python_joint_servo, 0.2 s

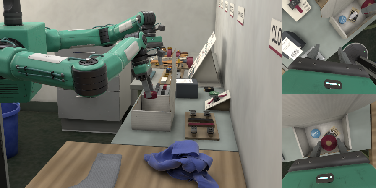R joints 87 37 -79 107 -106 97 81, 608 -147 128, 27 -5 -96, -23 -97 -1, 53. L joints 89 35 -71 94 -89 88 -2, 643 110 196, 16 -30 -94, -88 -48 1, 65. Torso joints 522. Base. Camera 512 -1534 513, 4 96 -27, 100 -4 0
right.servo_j([1.520, 0.637, -1.380, 1.862, -1.848, 1.684, 1.416])
right.gripper.move(0.053)
left.servo_j([1.547, 0.610, -1.244, 1.649, -1.552, 1.543, -0.033])
left.gripper.move(0.065)
torso.move(0.522)
base.move(0.000, 0.000, 0.000)

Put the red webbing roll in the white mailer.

right.servo_j([1.523, 0.504, -1.383, 1.783, -1.820, 1.711, 1.452])
right.gripper.move(0.049)
left.servo_j([1.549, 0.610, -1.242, 1.649, -1.551, 1.544, -0.033])
